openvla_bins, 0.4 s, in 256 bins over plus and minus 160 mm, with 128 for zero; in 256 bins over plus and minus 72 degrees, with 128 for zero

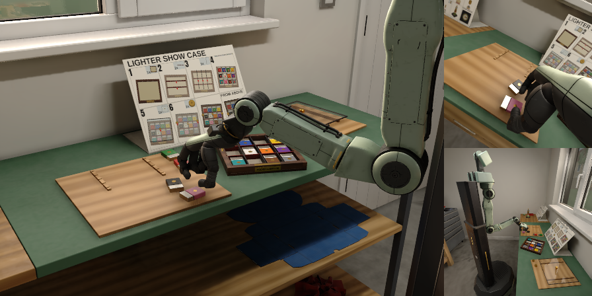R -70 90 1266, -20 95 24, -65 -31 70, 23, tips 22 27 129, 22 86 131, 8 52 89, -14 48 79. Base. Camera 629, 1 -92 -40

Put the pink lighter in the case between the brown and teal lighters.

126 131 127 128 128 128 52 128 128 128 128 128 128 128 128 128 128 128 128 128 128 128
